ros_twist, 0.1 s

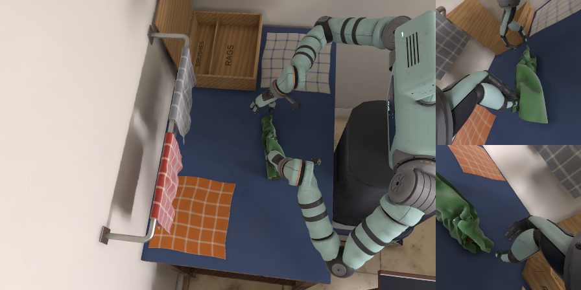R 489 -90 66, -1 0 -100, 97 25 -1, 32, tips 13 17 105, 18 62 105, 4 62 105. L 435 114 81, 5 -4 -100, -75 66 -7, 0, tips 13 -32 105, 19 -42 105, 2 -39 106. Base. Camera 453 574 1364, 13 -37 -92, -99 -12 -9

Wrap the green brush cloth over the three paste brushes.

right_twist: {linear: {x: 0.000, y: 0.000, z: 0.000}, angular: {x: 0.00, y: 0.00, z: 0.00}}
right_gripper: {position: 0.032}
right_thumb: {thumb_x: 0.000, thumb_y: 0.000, thumb_z: 0.000}
right_index: {index_x: 0.000, index_y: 0.000, index_z: 0.000}
right_middle: {middle_x: 0.000, middle_y: 0.000, middle_z: 0.000}
left_twist: {linear: {x: -0.036, y: -0.011, z: 0.051}, angular: {x: -0.04, y: -0.05, z: 0.25}}
left_gripper: {position: 0.000}
left_thumb: {thumb_x: 0.000, thumb_y: 0.000, thumb_z: 0.000}
left_index: {index_x: 0.000, index_y: 0.000, index_z: 0.000}
left_middle: {middle_x: 0.000, middle_y: 0.000, middle_z: 0.000}
cmd_vel: {linear: {x: 0.000, y: 0.000}, angular: {z: 0.00}}
